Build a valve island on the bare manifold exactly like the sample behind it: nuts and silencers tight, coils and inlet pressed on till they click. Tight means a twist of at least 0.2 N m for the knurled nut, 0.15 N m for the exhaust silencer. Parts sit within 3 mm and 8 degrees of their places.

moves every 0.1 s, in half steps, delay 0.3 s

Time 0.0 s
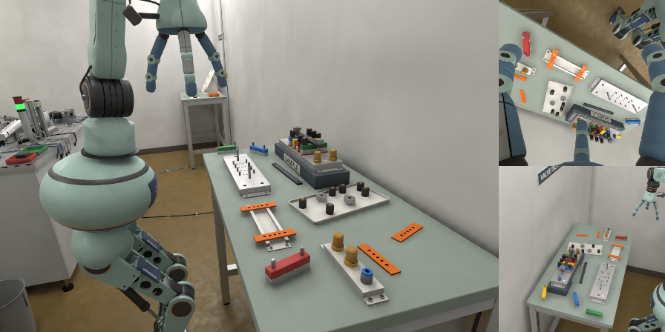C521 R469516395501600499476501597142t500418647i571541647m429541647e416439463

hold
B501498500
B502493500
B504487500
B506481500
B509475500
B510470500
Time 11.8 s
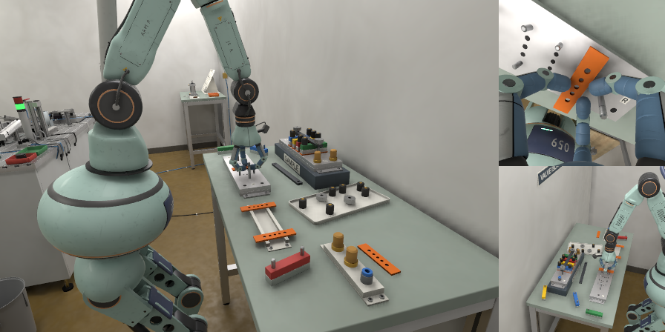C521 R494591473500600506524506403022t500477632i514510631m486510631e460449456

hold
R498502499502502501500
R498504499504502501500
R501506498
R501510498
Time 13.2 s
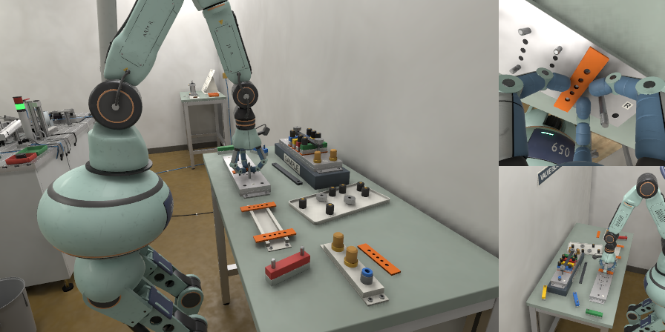C521 R494592473499600508523508403022t500477633i513510630m486510631e461450456

R496502501
R498502499
R499502498
R501502498
hold
R502502501
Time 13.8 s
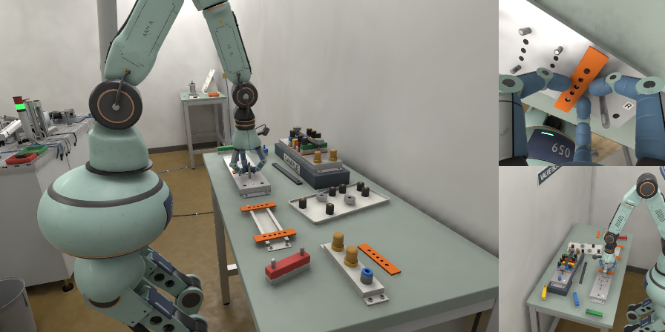C521 R494593473500600508523508403022t500477633i514510631m487510630e462450456

R501500502
R499500502
R498500501
R498502499
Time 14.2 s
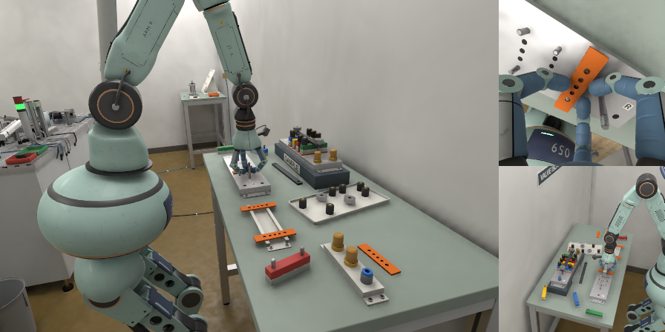C521 R494593473499600508523508403022t500477633i513510631m487510631e462450456

hold
hold
hold
R500504500
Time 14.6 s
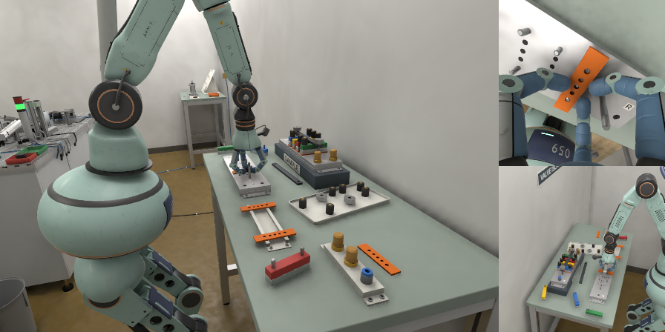C521 R494593473499600508523508403022t500477633i513510631m487510630e462450456

R500508500
R500510500
R498510499
R498508499
hold
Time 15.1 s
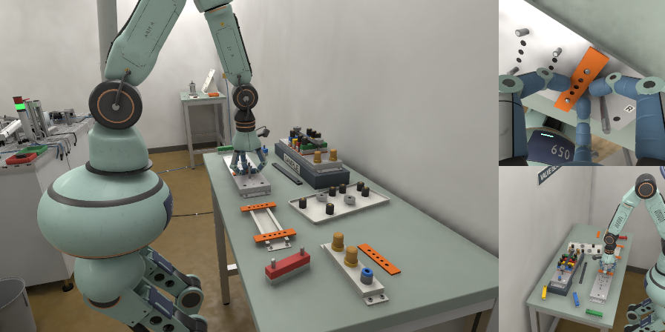C521 R494594473499600508523508403022t500477633i513510631m487510631e463451456

hold
hold
Rt500502499i500499500m500499500
R500500500t500500499i499500500m501500500
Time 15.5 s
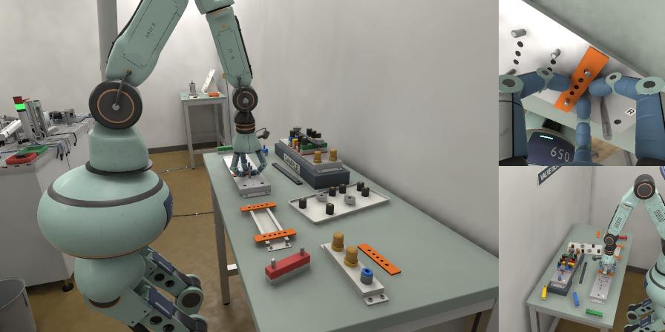C521 R494595473499600508523508403022t500477633i513510631m487510630e464452457

Rt500498500i502501500m498501500
R500498500t500495500i504502500m496502500
R500496500i507504501m492503501
R500494500t500498500i507503501m493503501
R500492500i506502501m494502501
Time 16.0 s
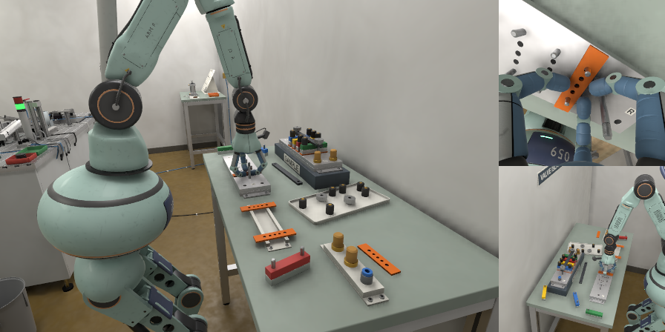C521 R494595473499600508523508403025t500475632i515511631m485511630e464452457

R501484498i504500501m496501501
R501458490
R503434474498500501500
R509428438496500501500
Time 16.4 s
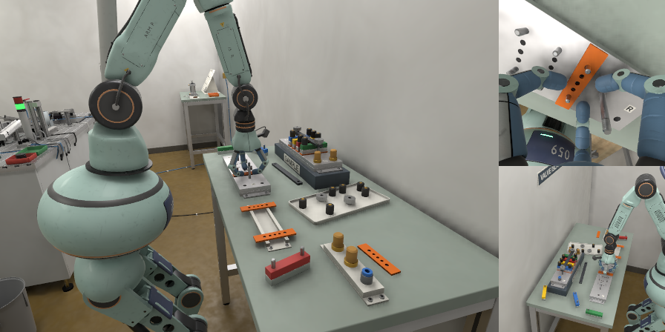C521 R494593473500600508523508403037t500473632i522514632m478514632e462450456

R515440404496500499500
R519464383496500499500
R519492374494500500500
R520518373494500500500
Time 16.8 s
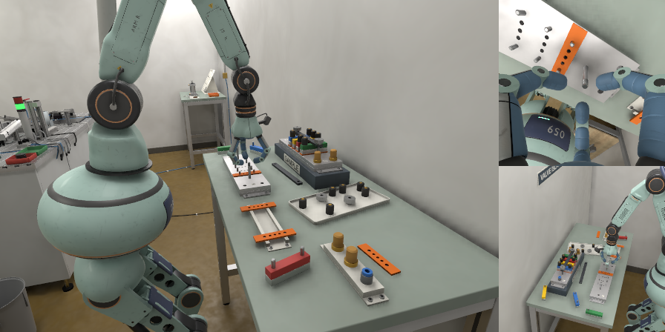C521 R496579460500600506523506403038t500473632i523513632m477514632e450443448

R520540379494500500500
R516560394492500500500
R512570420
R507564452494500498500
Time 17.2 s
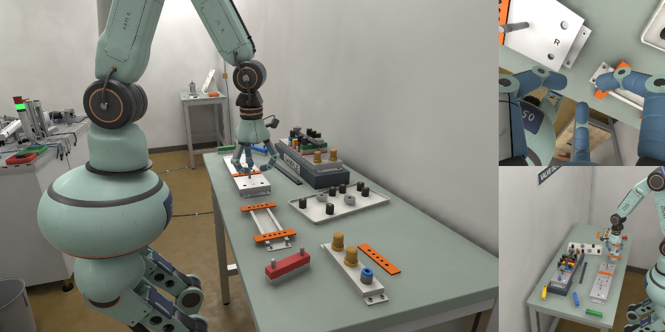C521 R500581433500600504523504403038t500473632i523513632m477514632e455445440

R502550478
R500528492
hold
R498502499
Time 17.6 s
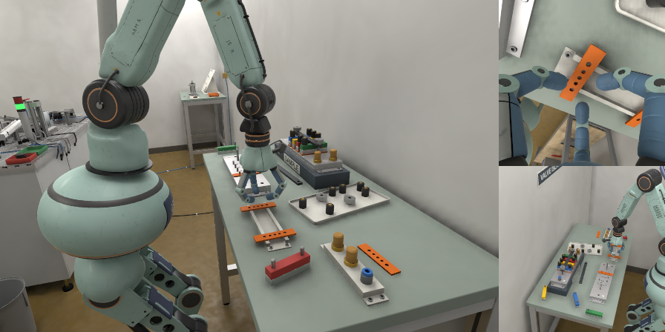C521 R502594422500600501523501403038t500473632i523513632m477514632e467452434

hold
R500502500t500496500i504503500m496502500
R500506500
R498508499i504502500
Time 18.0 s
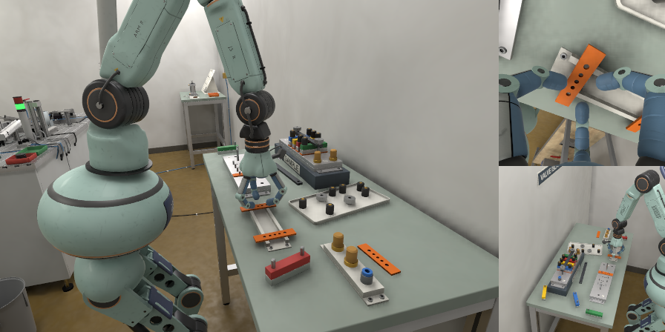C521 R502595421501600500523500403038t500473632i523513632m477514632e468453433

R498510499
R500510500
R500512500
R500512500
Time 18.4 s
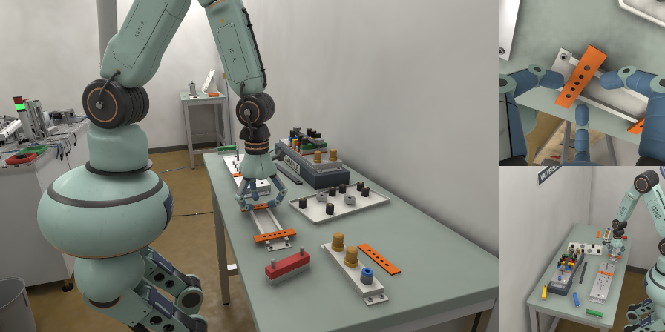C521 R501597421501600500523500403046t500469632i527516632m473516632e469454433

R500512500
hold
R500498500m500500501
Ri500501502
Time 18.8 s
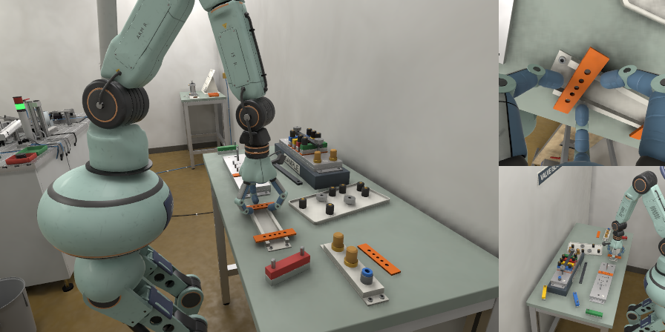C521 R501599421501600500523500403046t500469632i527515632m473516632e471455433

hold
hold
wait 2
Rt500511500i490494500m510494500
Ri489494500
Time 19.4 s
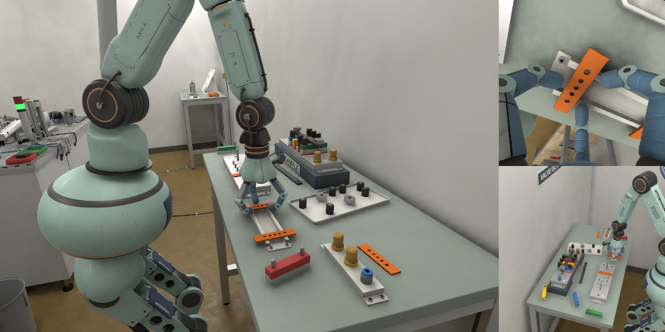C521 R501599421501600500523500403047t500469632i527516633m473516632e471455433

Rt500506500m509495500
Rt500503500
Rt500499499i499498498m501498498
Rt500502498i497497497m503497497
hold
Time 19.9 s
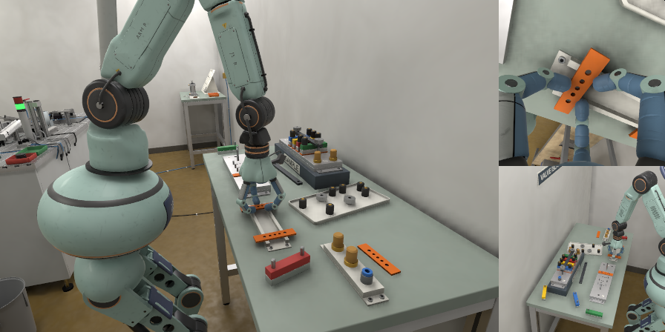C521 R501599421501600500523500403028t500477633i518511633m481511633e471455433

Rt500504498i497497498m503497498
Rt500504499i498497499
Rm502497499
hold
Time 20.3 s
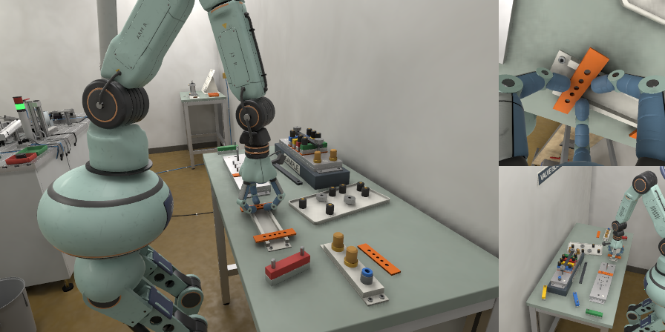C521 R501599421501600500523500403026t500477632i517511632m483511632e471455433

R500496500
R500490500
R500486500i497497498m503497498
R500488500
R498476506499498502500
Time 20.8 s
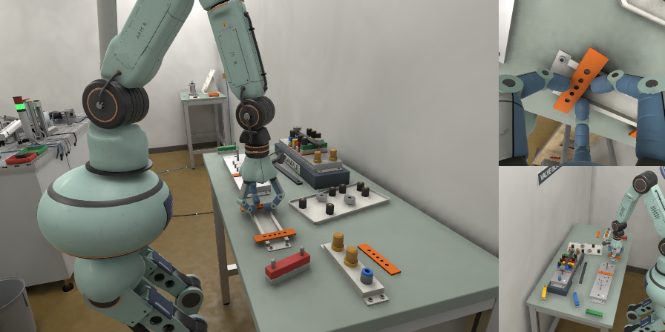C521 R502598421501600500523500403025t500477633i516510632m483510632e470454433

R498454514
R494436536502500501500
R490430564
R487440588502500501500
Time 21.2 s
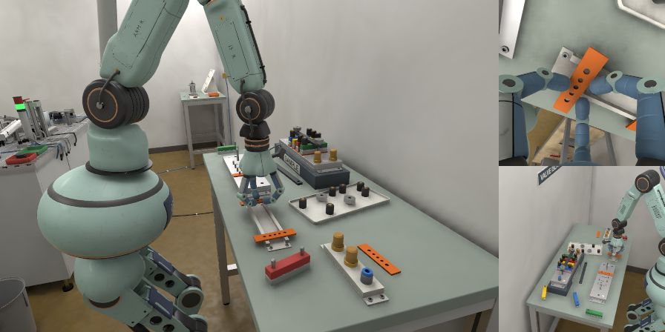C521 R501592422500600500524500403024t500477633i515510631m484510631e465451435

R485456602504500501500
R485472610
R484484614503500503500
R482498615506500502500
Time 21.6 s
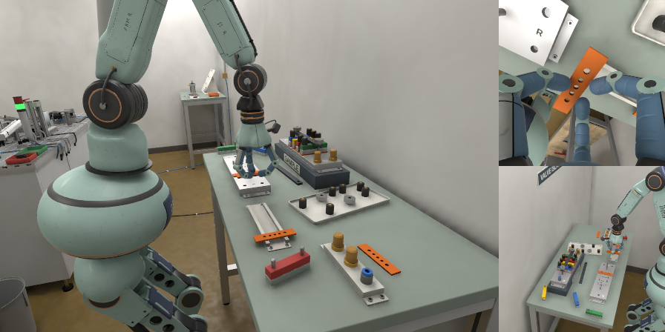C521 R499579440501600501524501403024t500477633i515510631m485510631e451443443

R481512617506500502500
R484526608506500502500
R486542598
R488552571
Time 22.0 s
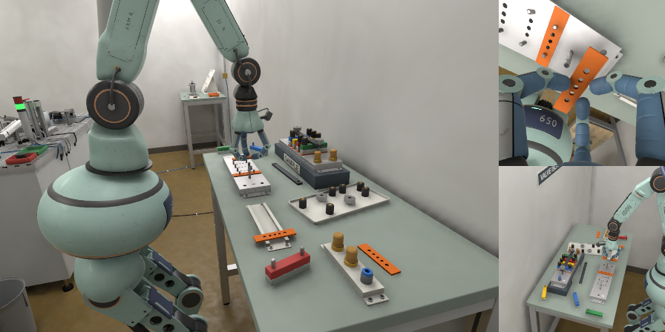C521 R494578465500600503524503403024t500477633i515510631m485510631e448442450

R492554541504500501500
R496542520
R500524506
R499510502
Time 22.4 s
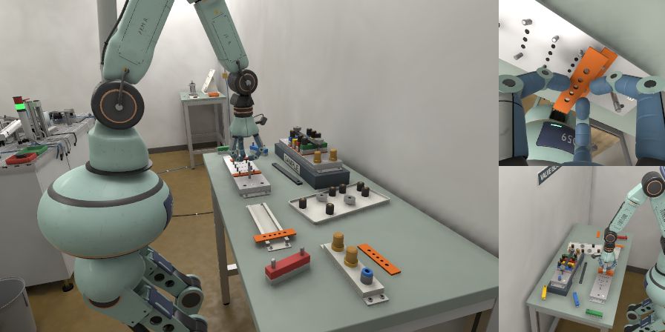C521 R492588481499600505524505403024t500477633i515510631m485510631e457448459

hold
hold
hold
R500502500504500501500
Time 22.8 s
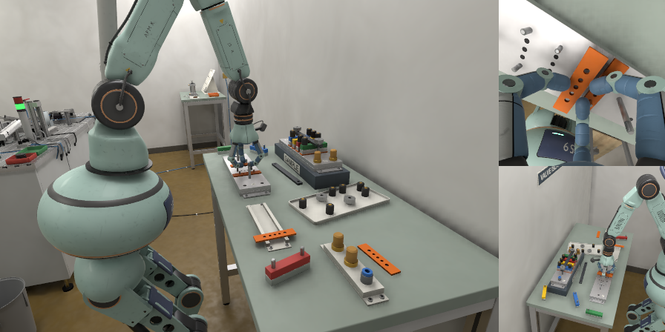C521 R492591482499600506524506403024t500477633i515510631m485510631e459450460

R500504500506500502500
R501508498506500500500
R501510498
R500512500
R500500500
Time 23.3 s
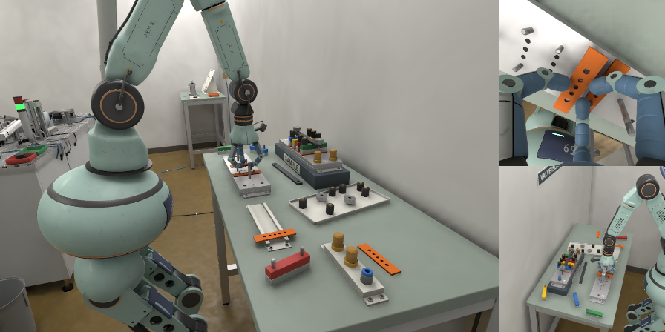C521 R492591482498600508524509403024t500477633i515510631m485510631e460450459

hold
hold
hold
hold
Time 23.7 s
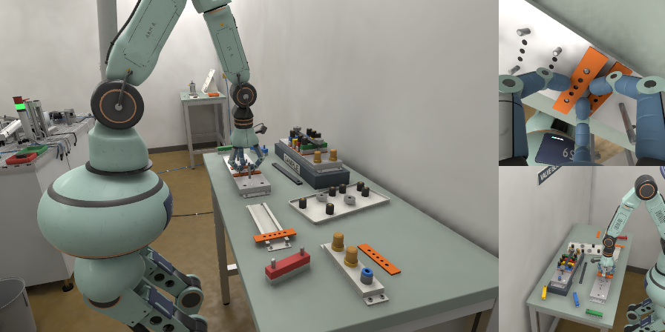C521 R492592482499600509524510403023t500477633i515510631m485510631e461450459

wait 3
R498500501
R498502501
R498502499
R501502498
R501502498
R502502501
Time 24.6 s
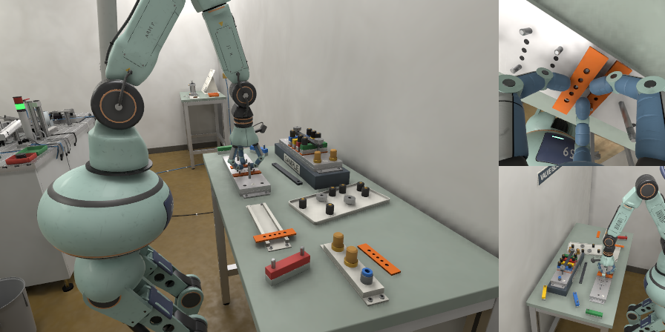C521 R492593482499600509524510403023t500477633i515510631m485510631e461451460

hold
R501502502
R499502502
hold
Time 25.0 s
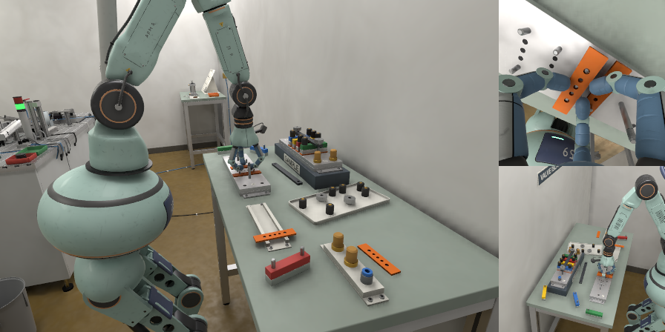C521 R492593482499600509524510403023t500476633i515510631m485510631e461451460

R498500499
hold
hold
R500502500
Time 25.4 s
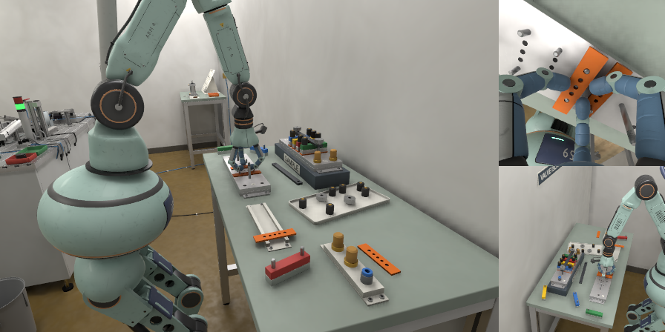C521 R492593482499600509524510403023t500477633i515510631m485510631e462451460

R500504500
R500508500
R500508500
hold
hold
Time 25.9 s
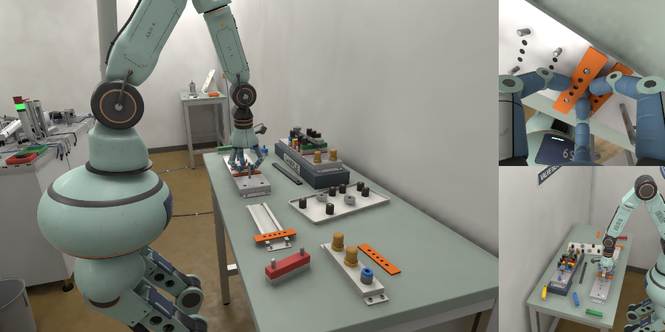C521 R492594482499600509524510403023t500477633i515510631m485510631e462452460

R500498500m501498499
Rt500503498i500499499m500499499
R500498500t500500499i504501501m496501501
R500498500t500497499i508503501m492503501
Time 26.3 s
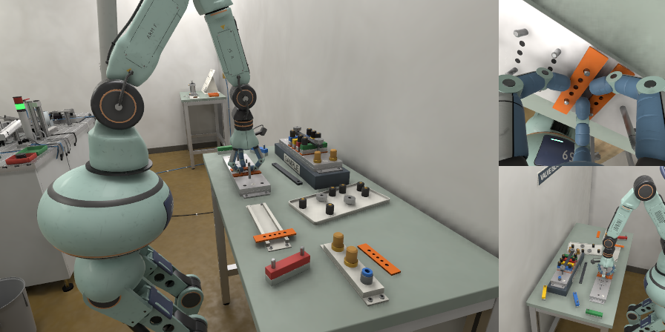C521 R492595482499600509524510403023t500477633i515510631m485510631e463452460

R500496500t500496500i508503502m492503502
R500494500i506503501
R500488500
R499480496
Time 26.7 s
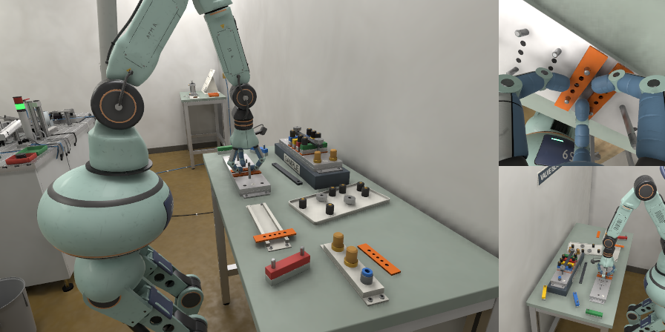C521 R492594482499600509524510403033t500474632i521512632m479512632e462451460

R503460482498500499500
R507442462
R513440431498498501500
R520450402496498501500
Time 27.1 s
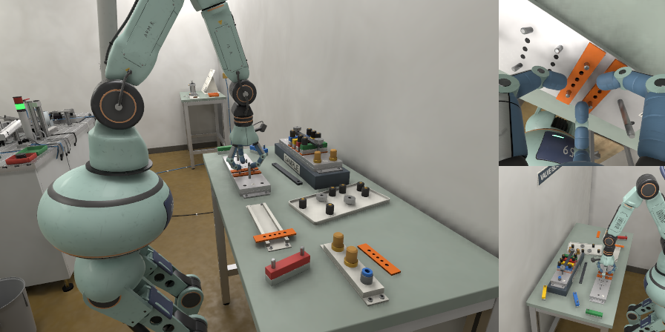C521 R492589481499600509524509403038t500473633i524514633m477513633e458448458

R525462384
R525476378496500499500
R526486374494498498500
R526494372
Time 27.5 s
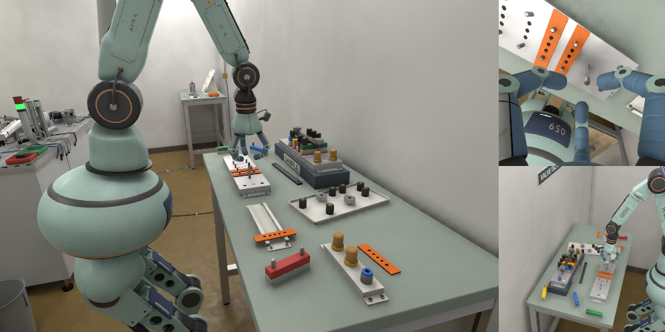C521 R496577461499600508525508403038t500473633i524514633m477513633e449442448

R526502372494500500500
R526508372494500500500
R526514372494498498500
R524522374494498498500
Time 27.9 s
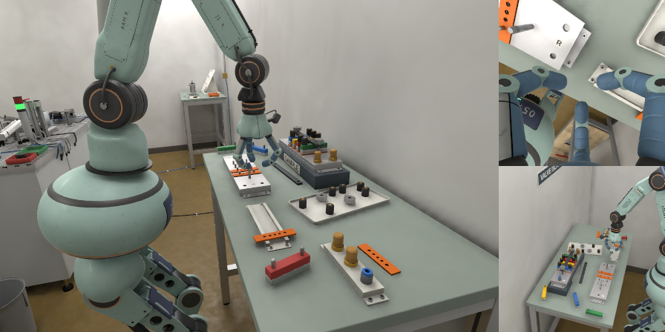C521 R501575433499600505525505403038t500473633i524514633m477513633e451443440

R525532378494498500500
R523544382494498500500
R520556400494500498500
R517564420494500498500
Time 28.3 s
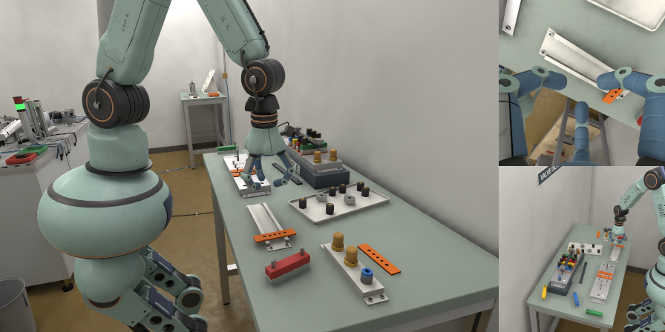C521 R507580406500600503527503404038t500473633i524514633m477513633e460448429

R510560449
R505548476
R502526494
R500510500
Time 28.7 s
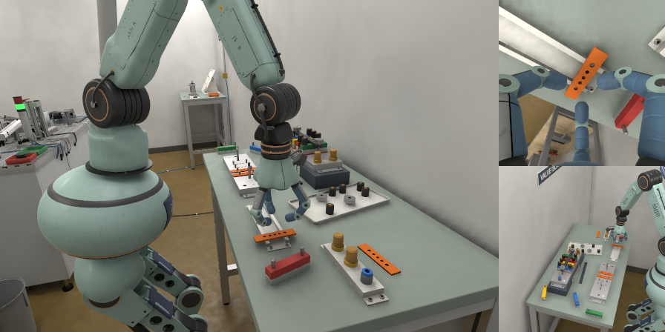C521 R510592388500600500527501404038t500473633i524514633m477513633e470458418

hold
hold
Rt500496500i504502500m496503500
R496504499499500498500
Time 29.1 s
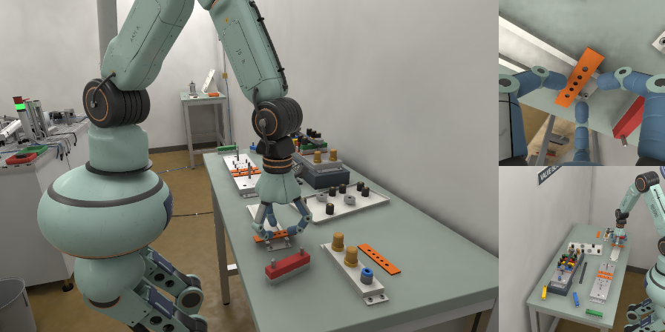C521 R510595388500600500527500404038t500473633i524514633m477513633e472460416

R495506496
R497508497m498501500
R498510499
R500512500
R500512500
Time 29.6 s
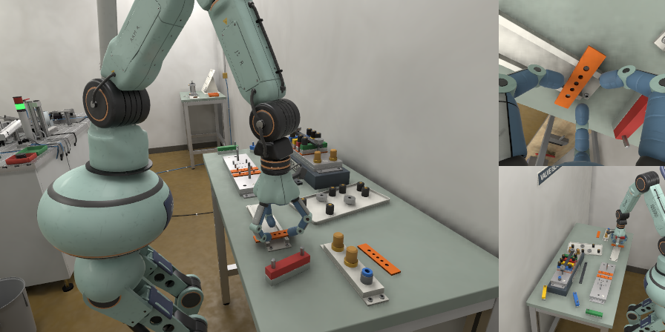C521 R510596387501600499527499404046t500469633i527516633m473516633e472460416

R500512500
R500508500
R500500500
hold
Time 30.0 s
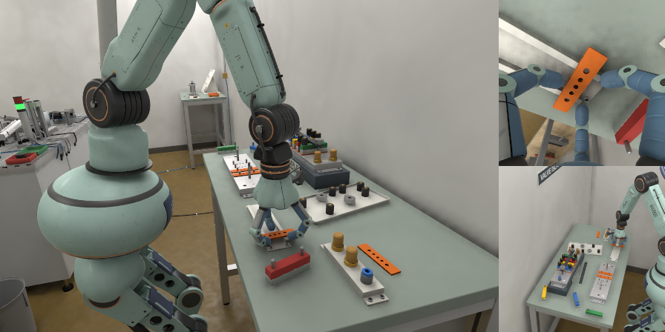C521 R510599387501600499527499404047t500469633i527516633m473516632e473461415

R500500500
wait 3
Rt500507500i493496500m507496500
Rt500511500i490494500m510494500
Rt500507500i490494500m510494500
Rt500504500i496498500m504497500
Rt500499499m500500499
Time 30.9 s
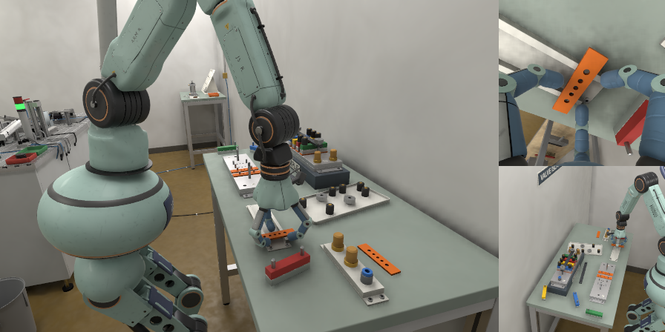C521 R510599387501600499527499404041t500472633i525514633m475514632e473461415

Rt500502498i498498498m502498498
Ri496498497m503498497
Rt500503499i496497497m504497498
Rt500503499
Ri498497499
hold
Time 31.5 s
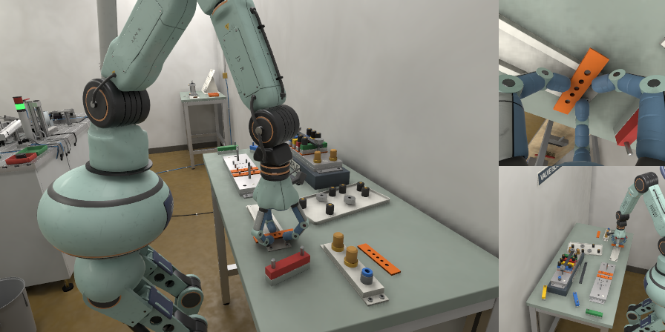C521 R510599387501600499527499404026t500477632i517511631m483511631e473461415

R500498500t500504498
R500492500
R500486500
R500486500
R499482504500492500500
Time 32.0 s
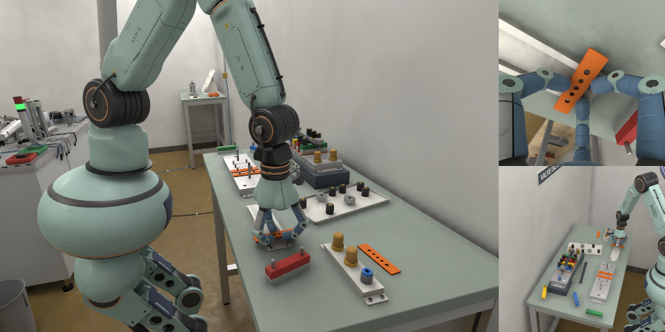C521 R510598387501600499527499404025t500477632i516511631m484511631e473461415

R497460518502470501500
R493442540502446501500t500505498i499497499m502496499
R486438571501428502500
R481444596501416502500
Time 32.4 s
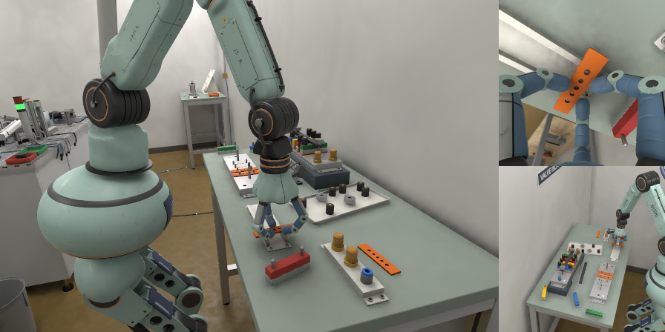C521 R509593389501600499537499407025t500477632i516511631m484511631e470457418

R479454609501410502500t500504498i497497498m503497498
R478466614501408502500
R477474618503408503500
R478480621503408503500
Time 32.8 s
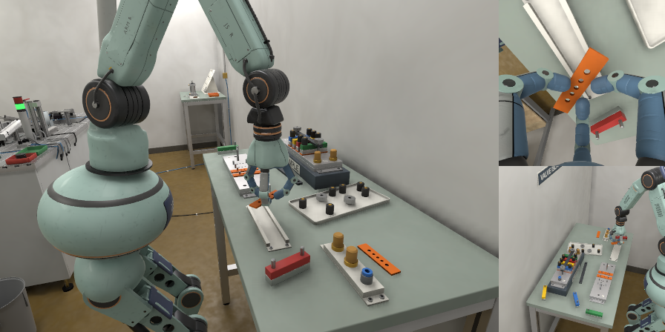C521 R506580408500600500583499444025t500477632i516511632m484511632e459448431

R478486621501410502500
R475490622501408504500
R475494622501408504500
R477500624501408502500
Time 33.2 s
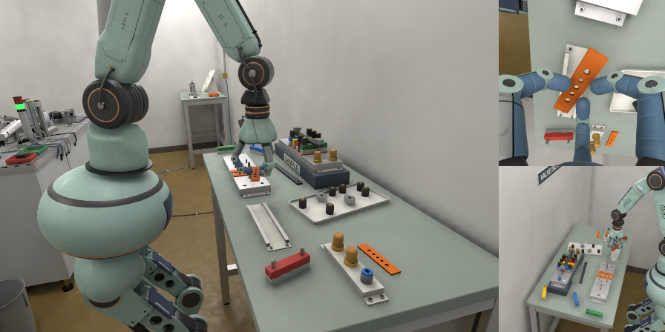C521 R501576434499600499599501510024t500477633i515511631m485511631e450443441

R477506623501410502500
R477510623501408502500
R477518623501408502500
R479528619499410502500
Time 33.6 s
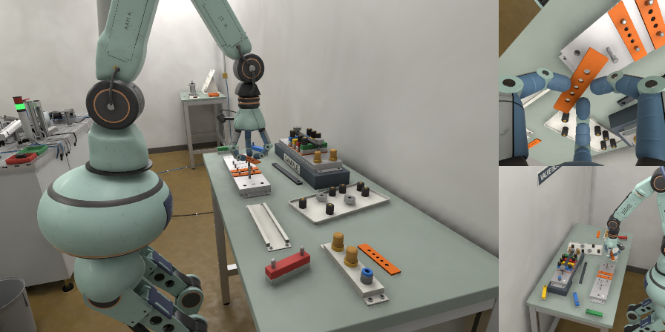C521 R495575460499600496570504571024t500477633i515511631m485511631e447442449

R479540609499414502500
R482548591501422502500
R489554561502436501500
R495548532502456501500
